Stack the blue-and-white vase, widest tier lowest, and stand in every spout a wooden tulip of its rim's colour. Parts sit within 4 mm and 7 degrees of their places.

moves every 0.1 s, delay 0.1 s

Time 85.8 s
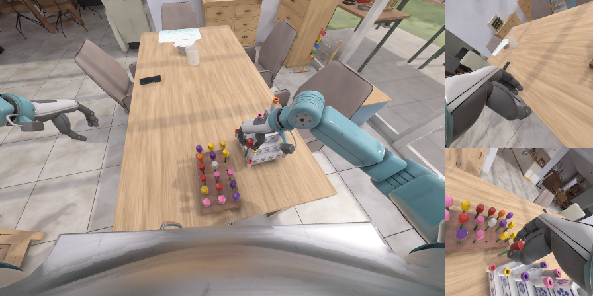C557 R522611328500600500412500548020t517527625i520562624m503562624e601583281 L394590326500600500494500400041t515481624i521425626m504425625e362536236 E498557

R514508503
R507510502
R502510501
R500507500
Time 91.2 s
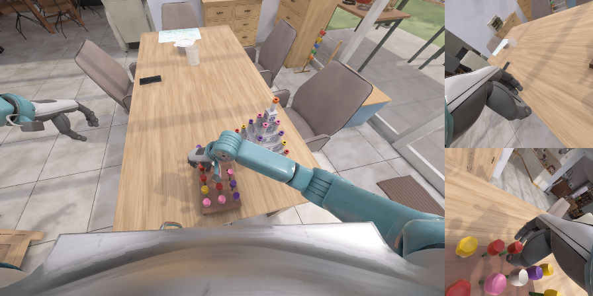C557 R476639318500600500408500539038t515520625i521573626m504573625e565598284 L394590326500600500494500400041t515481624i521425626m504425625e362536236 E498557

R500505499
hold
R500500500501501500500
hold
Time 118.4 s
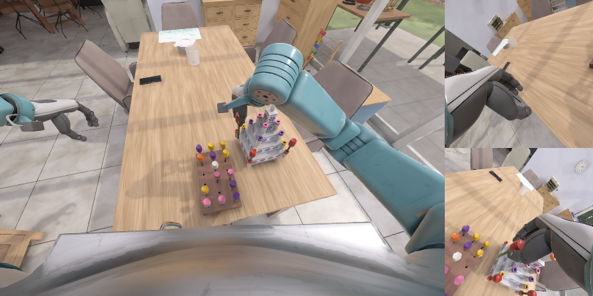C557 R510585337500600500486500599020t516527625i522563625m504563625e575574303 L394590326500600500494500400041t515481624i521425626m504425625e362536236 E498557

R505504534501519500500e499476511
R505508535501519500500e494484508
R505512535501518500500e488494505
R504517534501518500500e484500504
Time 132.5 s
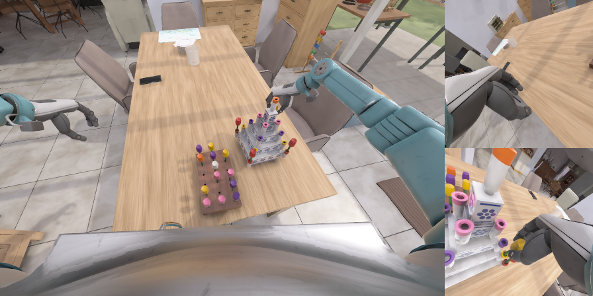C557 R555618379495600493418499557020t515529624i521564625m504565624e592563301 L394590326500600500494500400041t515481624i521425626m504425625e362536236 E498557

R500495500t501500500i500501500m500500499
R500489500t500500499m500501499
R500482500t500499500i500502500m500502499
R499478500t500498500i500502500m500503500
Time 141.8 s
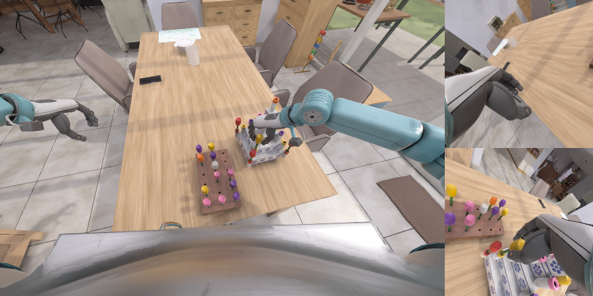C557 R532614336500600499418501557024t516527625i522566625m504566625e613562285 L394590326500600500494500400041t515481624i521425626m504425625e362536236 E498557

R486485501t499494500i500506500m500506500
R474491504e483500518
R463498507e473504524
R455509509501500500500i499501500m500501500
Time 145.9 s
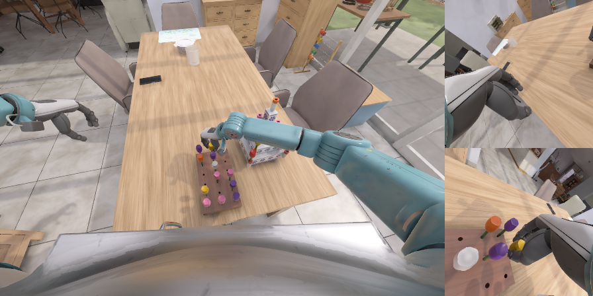C557 R485641344500600500418500557020t516528624i522563626m504563625e569580301 L394590326500600500494500400041t515481624i521425626m504425625e362536236 E498557

R500494500
R500486500
R500476500
R500468500500502500500
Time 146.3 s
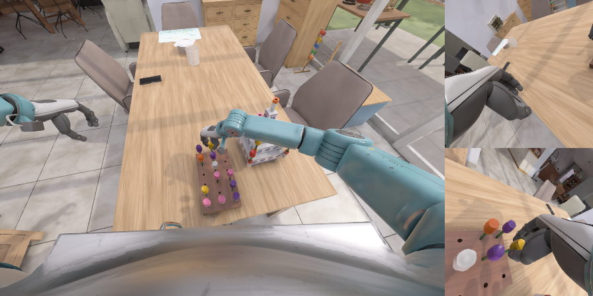C557 R484637344500600500418500557020t517529624i522564626m504565625e570579301 L394590326500600500494500400041t515481624i521425626m504425625e362536236 E498557

R505461504500507500500
R510457508500512500500
R514459512500516500500
R517464514500518500500e508484506
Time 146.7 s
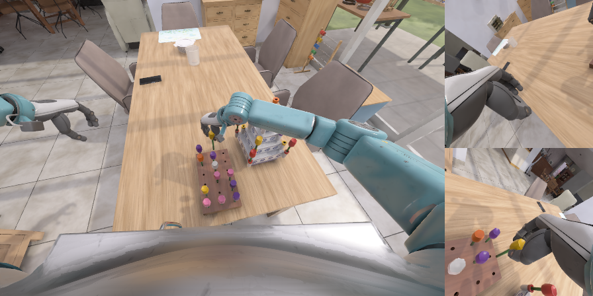C557 R487620346500600500426500567020t517529624i522564626m505565625e573574304 L394590326500600500494500400041t515481624i521425626m504425625e362536236 E498557

R518469514500519500500
R519472514500519500500
R520475514499519499500
R521476514499519499500
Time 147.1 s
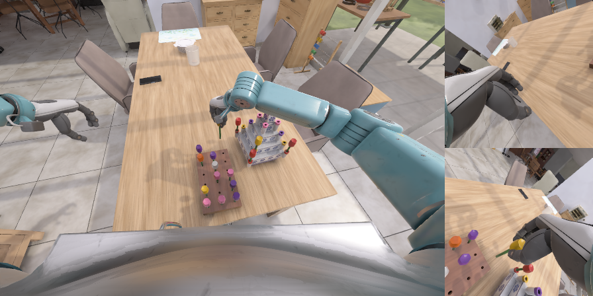C557 R495607353500600500447500585020t517529624i522564626m505565625e576568306 L394590326500600500494500400041t515481624i521425626m504425625e362536236 E498557

R522478515500519500500
R524479515500519500500
R527483516500518500500
R530487518500518499500
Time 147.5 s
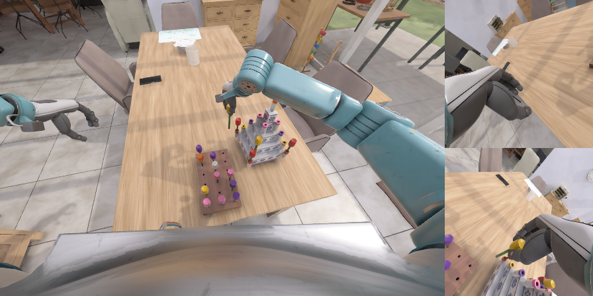C557 R505597359499600499474501596020t517529624i522564626m505565625e578564307 L394590326500600500494500400041t515481624i521425626m504425625e362536236 E498557

R531495519500517499500e508493500
R530503519500515500500e509496499
R524511516500512500500
R516515512500508500500
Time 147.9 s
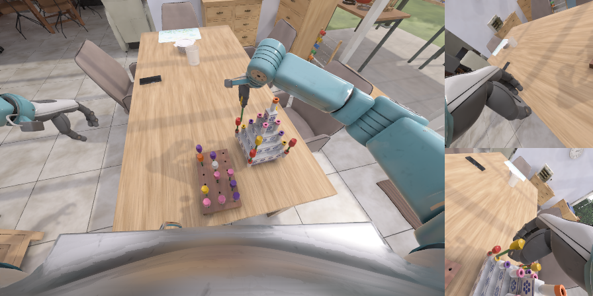C557 R518596367500600499497501600020t517529624i522564626m505565625e582561307 L394590326500600500494500400041t515481624i521425626m504425625e362536236 E498557

R509516507500505499500
R503513502
R500508500
R499503500
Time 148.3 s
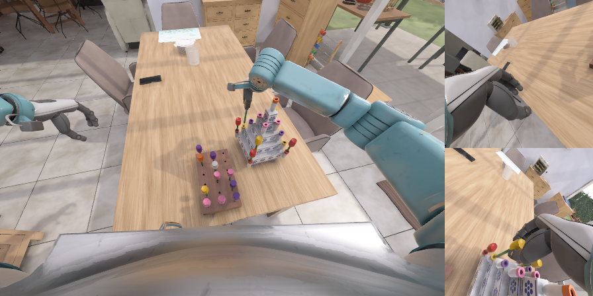C557 R522602370500600499504501600020t517529624i522564626m505565625e582564306 L394590326500600500494500400041t515481624i521425626m504425625e362536236 E498557

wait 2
R500500500
hold
R500501500
R501504500502500501500
R502508499503500501500
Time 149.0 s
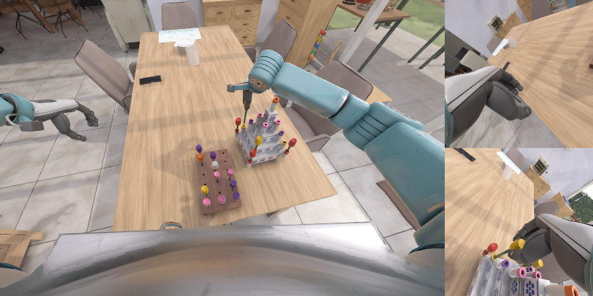C557 R521603370500600500504500600020t517529624i522564626m505565625e582564306 L394590326500600500494500400041t515481624i521425626m504425625e362536236 E498557

R502512500
R500515500501500500500
R500519500501500500500
R500522500
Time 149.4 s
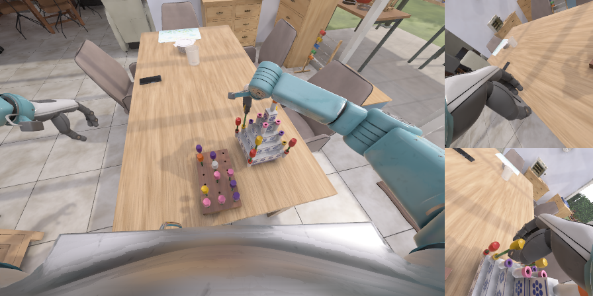C557 R522608370499600502504498600020t517529624i522564626m505565625e583567304 L394590326500600500494500400041t515481624i521425626m504425625e362536236 E498557

R500523500
R499519500
R500513500
R500507500
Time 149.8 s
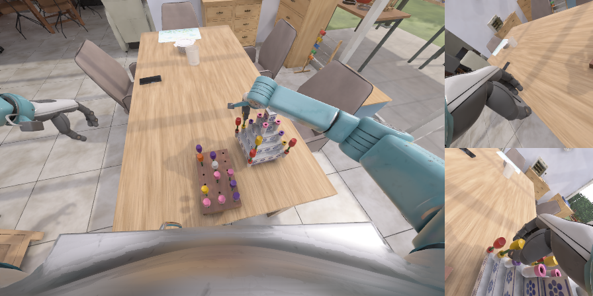C557 R522617370499600503504497600020t517529624i522564626m505565625e582571302 L394590326500600500494500400041t515481624i521425626m504425625e362536236 E498557

hold
hold
hold
Rt499501500i500499500m500499500
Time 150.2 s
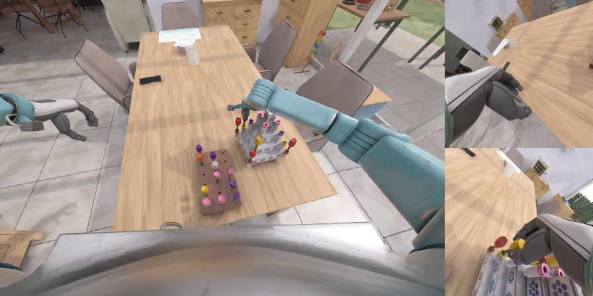C557 R522618370499600503504497600020t517529624i522564626m505565625e582572302 L394590326500600500494500400041t515481624i521425626m504425625e362536236 E498557

Rt501500500i500499500m500499500
R501495500t500499500i500501500m500501500
R501488500t500499500i500502500m500502500
R500481500t500499500i500503500m500503500e503489504
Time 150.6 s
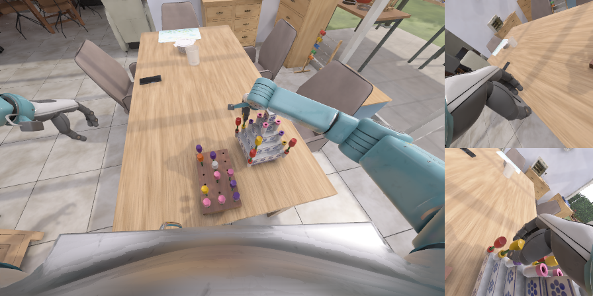C557 R522617370499600503504497600023t517527624i522565626m504566626e582572302 L394590326500600500494500400041t515481624i521425626m504425625e362536236 E498557

R499476499500499500500t500498500i500503500m500503500
R496475493500496500500t499493500i500507500m500506500
R492476486500492500500t499494500
R488480477500488500500i499504500
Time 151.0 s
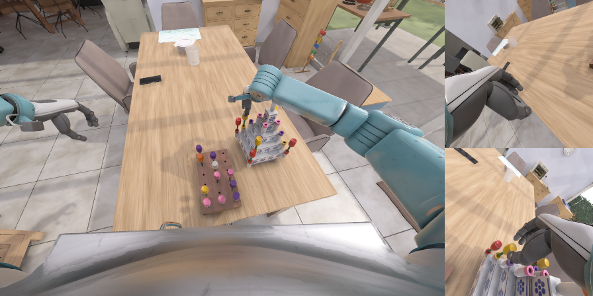C557 R521607368499600503499497600032t516523624i522571626m504571626e584568304 L394590326500600500494500400041t515481624i521425626m504425625e362536236 E498557

R484485470499485499500t499498500
R481492466499483499500
R481498467499482500500
R482503469499482500500e507500497
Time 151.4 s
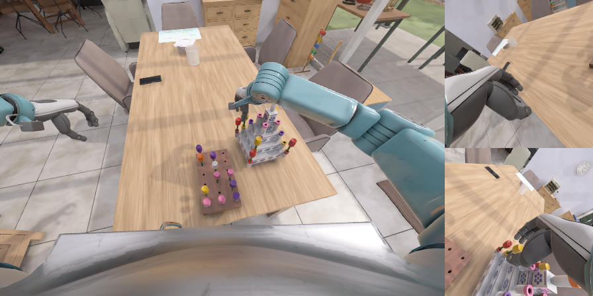C557 R514602355499600503476497597037t515521624i521573626m504573626e587566303 L394590326500600500494500400041t515481624i521425626m504425625e362536236 E498557

R483505471499482500500
R484507473500482500500
R485509474500482500500
R485510475499482500500
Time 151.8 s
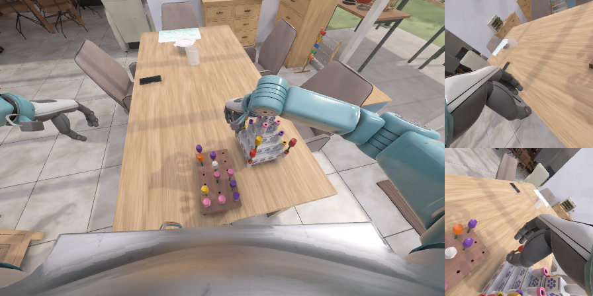C557 R507604342499600502451498587037t515520624i521573626m504573626e589567301 L394590326500600500494500400041t515481624i521425626m504425625e362536236 E498557

R485510476499482500500
R486511476499482500500
R486512476499482500500
R486513476500482500500
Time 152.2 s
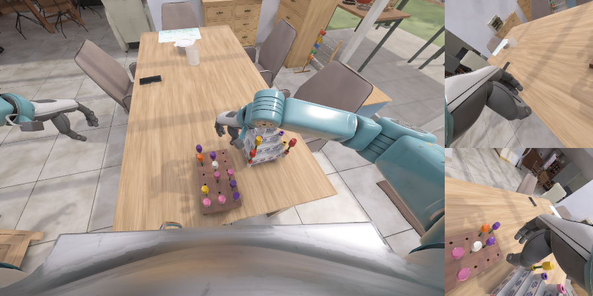C557 R500609332499600501430499571037t515520624i521573626m504573626e590569300 L394590326500600500494500400041t515481624i521425626m504425625e362536236 E498557

R486512477500482500500
R486513476500482499500
R486513475499482499500
R486514474499482500500
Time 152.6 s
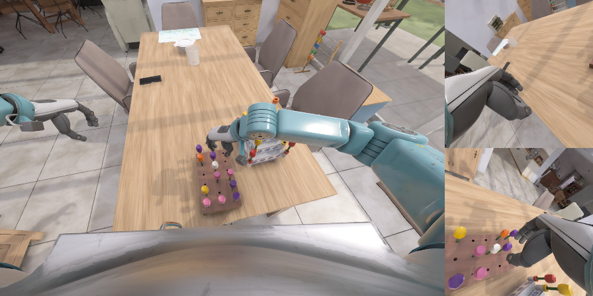C557 R494614321500600501413499549037t515520624i521573626m504573626e588571300 L394590326500600500494500400041t515481624i521425626m504425625e362536236 E498557

R485515474500482500500e492503502
R485516472500482500500
R484516471499483500500
R484516470499484500500
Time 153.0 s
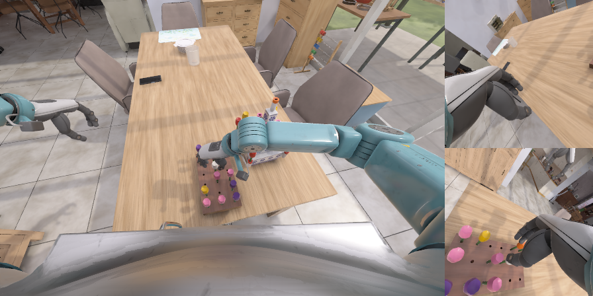C557 R488621309500600501403500524037t515520624i521573626m504573626e585573300 L394590326500600500494500400041t515481624i521425626m504425625e362536236 E498557

R485516471500485500500
R487516474500488500500
R490515480500491500500
R494513488500495500500
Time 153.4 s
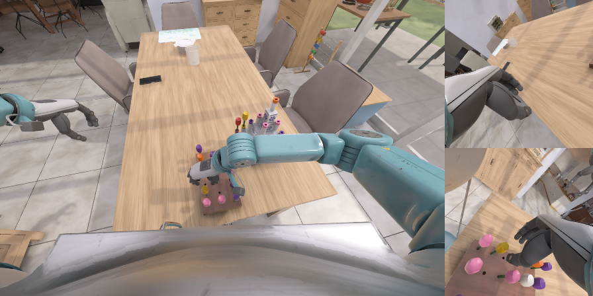C557 R482628297500600500400500504037t515520624i521573626m504573626e579577300 L394590326500600500494500400041t515481624i521425626m504425625e362536236 E498557

R498511495499498500500
R500507499499499500500
R500503500
hold
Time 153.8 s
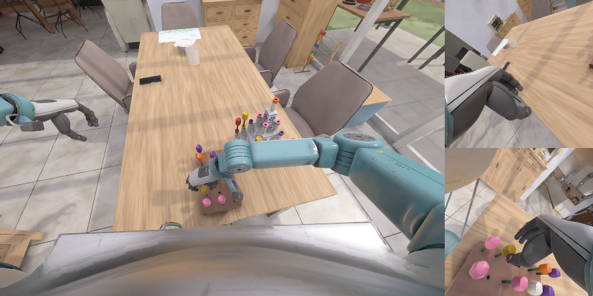C557 R481632295500600500400500500037t515520624i521573626m504573626e577580299 L394590326500600500494500400041t515481624i521425626m504425625e362536236 E498557

hold
hold
R500505500
R500511500
R500516500
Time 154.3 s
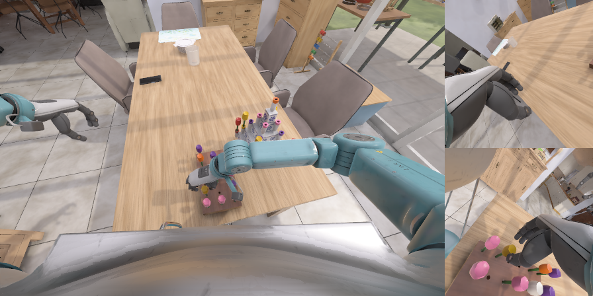C557 R481633295500600500400500501037t515520624i521573626m504573626e577580299 L394590326500600500494500400041t515481624i521425626m504425625e362536236 E498557

R500518500501500500500
R500516500
R500511500
hold
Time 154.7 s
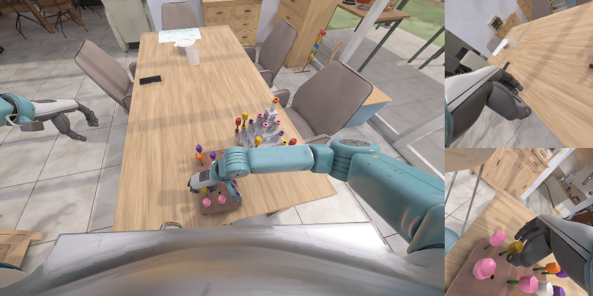C557 R481639295500600500400500501037t515520624i521573626m504573626e576583297 L394590326500600500494500400041t515481624i521425626m504425625e362536236 E498557

hold
hold
Rt501510500i500490500m500491500
hold
Rt501508500
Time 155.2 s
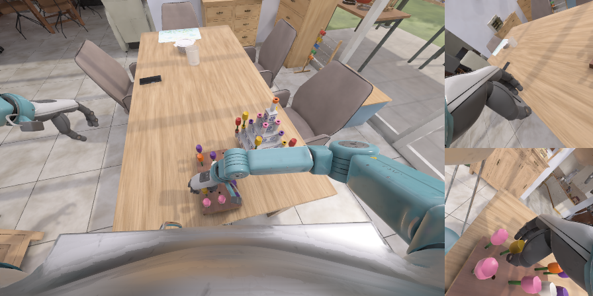C557 R481641295500600500400500501035t515522624i521572626m504571626e576583297 L394590326500600500494500400041t515481624i521425626m504425625e362536236 E498557

hold
Rt500505500i500496499m500496499
Rt500508499i500495498m499495498
Rt500510498m499494498
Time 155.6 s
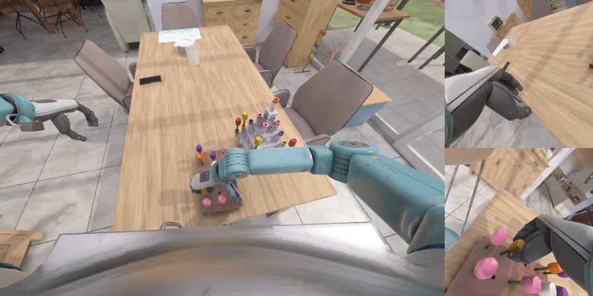C557 R481641295500600501400500501022t516527625i521564626m504564626e576583297 L394590326500600500494500400041t515481624i521425626m504425625e362536236 E498557

Rt500512497i500495498
Rt501513496i500495498m501494498
Rt500513496m502494497
hold
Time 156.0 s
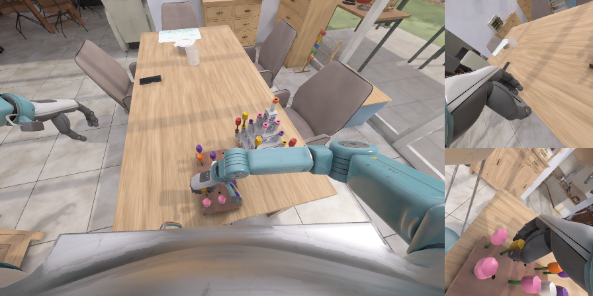C557 R481641295500600501400500501020t516529625i521564625m503564626e576583297 L394590326500600500494500400041t515481624i521425626m504425625e362536236 E498557

hold
R500494500t498502500i499499501m500499500
R500487500t497503499i498498501m499499500
R500478500t497504499i498497501m499498500
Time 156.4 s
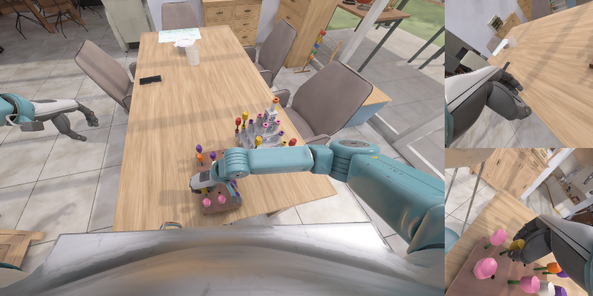C557 R481639295500600501400500501021t516528625i521565626m504565626e576583297 L394590326500600500494500400041t515481624i521425626m504425625e362536236 E498557

R501470500t498507498i499496500m499496499
R505463502t500509498i500495499m500495499e506480512
R512460504499499500500t501511497i501496498m501494498
R522460508499496500500
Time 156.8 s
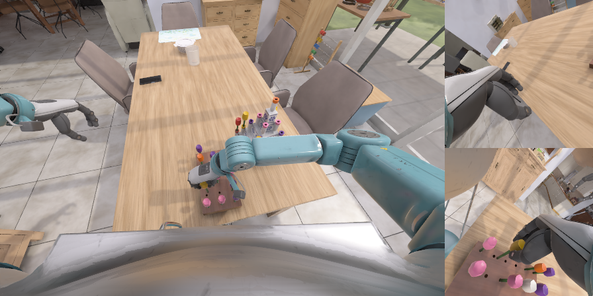C557 R482625296500600501400500501021t513528625i520564627m503565626e578578300 L394590326500600500494500400041t515481624i521425626m504425625e362536236 E498557

R529460511500492500500
R536463514500489499500t500502500i500499499m501499499
R540467517500488499500t500503500m501498498
R542471520500487500500t500505500i500497499m501496498
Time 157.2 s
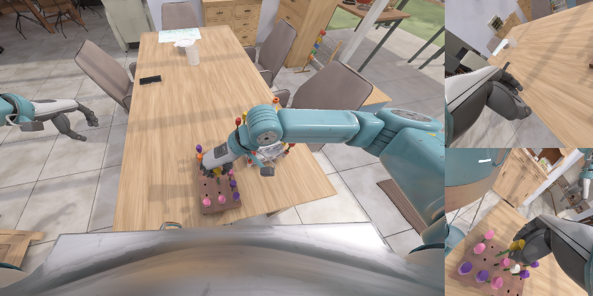C557 R496609301500600501401501488022t514528625i521564626m504565626e589564303 L394590326500600500494500400041t515481624i521425626m504425625e362536236 E498557

R544476521499485500500t501508499m500495497
R546481524499484500500t501510498i499496499m500494498
R546485526500484500500t502512496i499495499m500493497
R546490527500484499500
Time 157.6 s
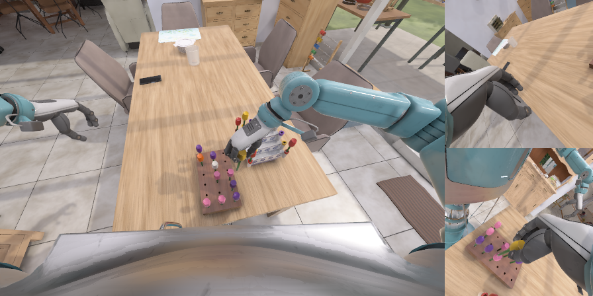C557 R515599310500600501406500467021t514528625i521564625m504564625e602555298 L394590326500600500494500400041t515481624i521425626m504425625e362536236 E498557

R547493528500485499500
R547496530500486499500t499502500i500499500m500499501
R547499531500486499500t499503500i500498500
R546502532500487499500t499505499m500497501e500494501
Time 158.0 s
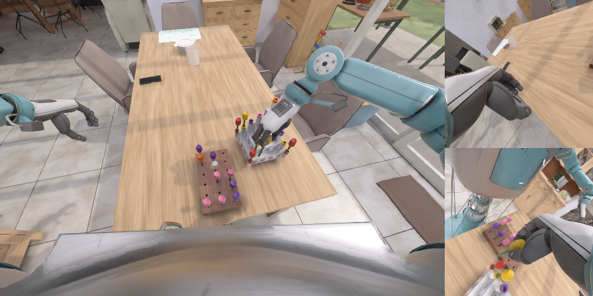C557 R535596323500600501415500447022t515528625i521565626m504565626e608552294 L394590326500600500494500400041t515481624i521425626m504425625e362536236 E498557

R545503532500490499500t500507499i500496499m500496500e498494503
R543504532500494499500t501509498i500495498m500494499e496496505
R541506531500497499500t501511497i500494497m500493497e494498506
R535506528e492498508
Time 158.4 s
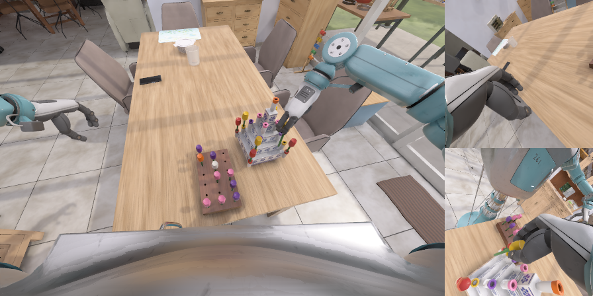C557 R553596336499600501423500437021t515528625i521564625m504564627e608550295 L394590326500600500494500400041t515481624i521425626m504425625e362536236 E498557

R529507523
R521508516t499503499i499500501m501500499
R513508511t499504499i499499501m501500498
R507510506t500506499i499497501m502500498
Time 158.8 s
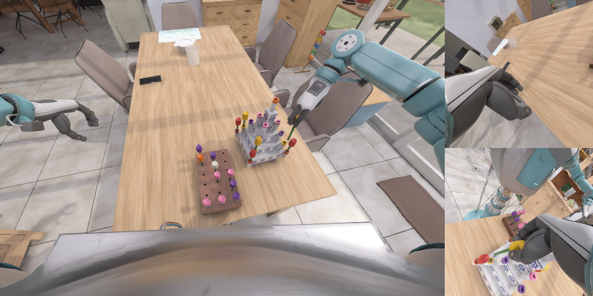C557 R564599345499600501423500436021t515528625i521564625m504565626e605550297 L394590326500600500494500400041t515481624i521425626m504425625e362536236 E498557

R502511502t500508498m502498497
R500507500t501510498i499496500m501496498
R500503500t501511497i500495498m500493498
hold
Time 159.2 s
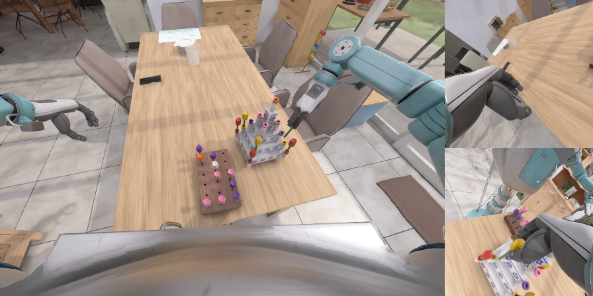C557 R565602346500600501423501436021t514529625i521565627m505566624e603552298 L394590326500600500494500400041t515481624i521425626m504425625e362536236 E498557

hold
Rt500502500i500499499m499498501
Rt500503500i500498499m498497501
R500500500t500505499m498495501
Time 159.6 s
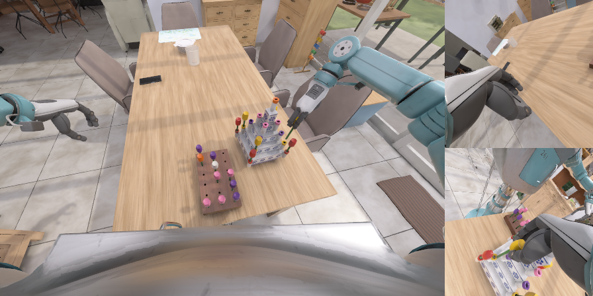C557 R566603346500600501423501436022t514528625i521565626m504565626e603552298 L394590326500600500494500400041t515481624i521425626m504425625e362536236 E498557

R499502500497499498500t500508499i500496499m498493500
R499504501494499497500t501510498m500493499
R498507501494500497500t501511497i499495499m502493497
R499509501495500497500
